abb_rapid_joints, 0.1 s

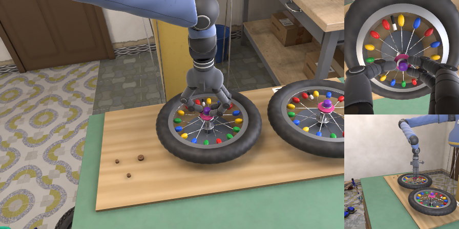R joints 80 32 -108 108 -70 -16 100, 643 -113 117, 0 0 -100, 44 90 0, 23, tips 0 -23 159, 15 22 161, -15 22 160. Torso joints 878. Camera 1359 -313 789, -74 9 -67, 22 97 -11
MoveAbsJ [79.7,32.1,-107.7,107.9,-70.4,-15.7,100.5], vmax, fine, tool0;
g_MoveTo 22.8;
Set_thumb [0.0,-23.0,158.7];
Set_index [15.2,22.0,160.7];
Set_middle [-15.2,22.5,160.5];
Set_torso [877.5];

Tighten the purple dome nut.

MoveAbsJ [81.2,31.5,-109.8,107.9,-68.9,-15.1,75.9], vmax, fine, tool0;
g_MoveTo 22.6;
Set_thumb [0.0,-22.7,158.3];
Set_index [15.2,21.7,159.7];
Set_middle [-15.2,22.3,160.4];
